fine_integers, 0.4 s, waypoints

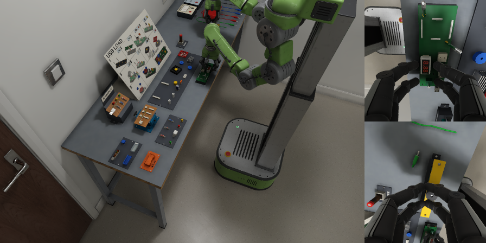R 468 -287 986, 0 0 -100, -97 -22 0, 0, tips 18 -7 146, 18 6 146, -18 5 146, -18 -8 146. L 377 -14 891, 0 -11 -99, 100 0 0, 26, tips 18 22 146, 18 -20 147, -18 -19 146, -18 26 146. Base. Camera 75 1136 1997, 22 -54 -81, -93 -38 -1
46794,-28726,98564,24550,-19583,-48,0,1849,-703,14592,1842,587,14601,-1842,526,14597,-1842,-765,14589,37721,-1359,89081,21633,21688,-1178,2579,1836,2163,14633,1842,-2015,14672,-1842,-1901,14643,-1842,2595,14629,0,0,0

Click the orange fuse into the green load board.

46855,-28770,98607,24487,-19680,-23,0,1849,-450,14482,1842,205,14440,-1842,211,14438,-1842,-459,14495,39198,320,94081,21670,21664,-1196,1686,1836,1613,14654,1842,-1669,14671,-1842,-1648,14643,-1842,1851,14646,43,4,0
